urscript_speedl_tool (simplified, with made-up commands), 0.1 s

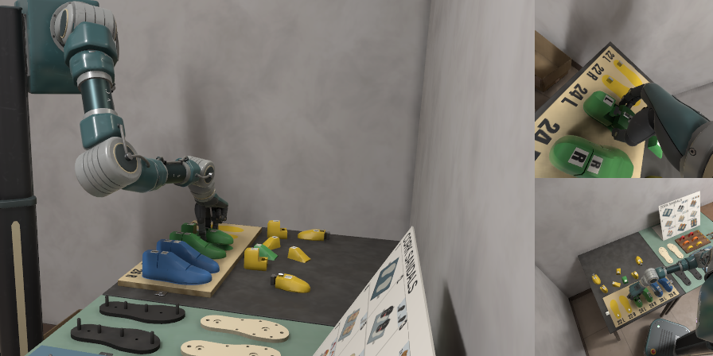R -149 464 1394, 5 100 -2, 22 1 98, 45, tips 15 15 124, 24 74 125, 6 77 125, -10 43 56, -22 42 51. Base. Camera 511, 1 21 98, 100 -4 0

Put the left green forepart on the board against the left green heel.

speedl(in_tool([0.003, 0.004, 0.019, 0.00, 0.00, 0.00]), a=5)
rq_move(176)
set_thumb([0.000, 0.000, 0.000])
set_index([0.000, 0.000, 0.000])
set_middle([0.000, 0.000, 0.000])
set_ring([0.000, 0.000, 0.000])
set_little([0.000, 0.000, 0.000])
set_base([0.000, 0.000, 0.00])
